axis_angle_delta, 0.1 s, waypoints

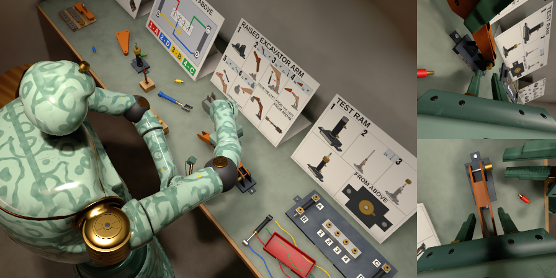R 520 -28 77, 1 -18 -98, -99 -11 1, 50. L 463 -122 62, 88 -20 -42, 22 -63 75, 24. Base. Camera 93 -598 1267, 28 46 -84, 85 -52 0

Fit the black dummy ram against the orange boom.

right position: 0.0 0.1 0.1; rotation: 0.99 0.00 0.15 0.7
left position: -0.8 1.0 0.8; rotation: -0.54 0.48 0.69 16.1; gripper: 4.4
base: 0.0 0.0 0.0
